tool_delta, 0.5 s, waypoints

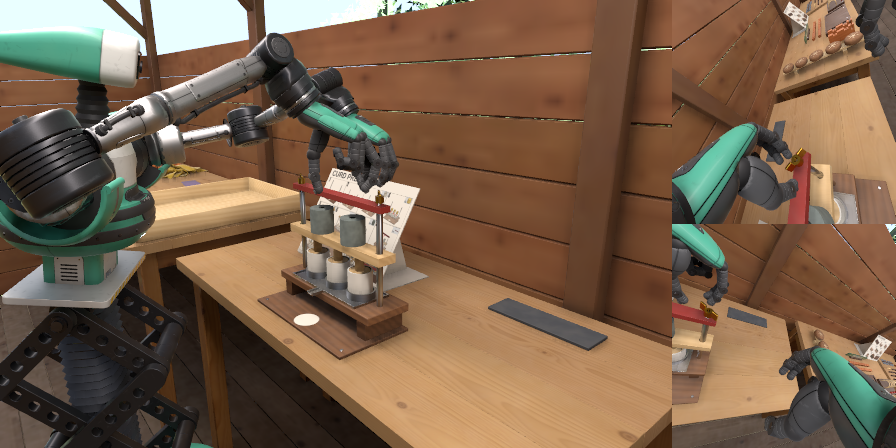R 5 166 783, 0 100 1, 100 0 10, 60, tips 15 9 124, 23 84 125, 6 84 125, -10 40 66, -21 39 59. L 67 203 1002, 1 100 -4, -92 2 38, 28, tips 15 -25 124, 23 -68 125, 6 -68 125, -10 -41 65, -21 -39 59. Base. Camera 553, -1 28 96, 100 3 0

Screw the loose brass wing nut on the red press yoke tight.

R500500500t500500500r500500500l500500500 L477557493489496536500t500500500i500500500m500499500r500500500l500500500 B500500500
